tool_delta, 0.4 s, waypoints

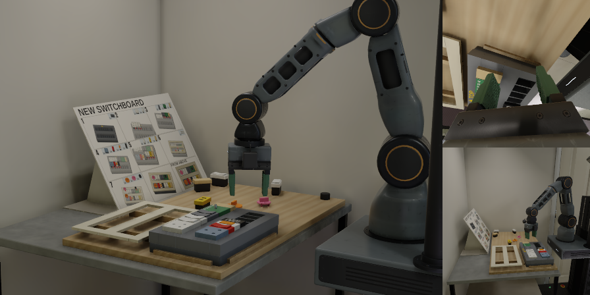R 67 397 1637, 0 100 -1, 100 0 2, 63. Base. Camera 504, 0 18 98, 100 -1 0

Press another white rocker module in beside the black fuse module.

R612530499499501447500 B500500500
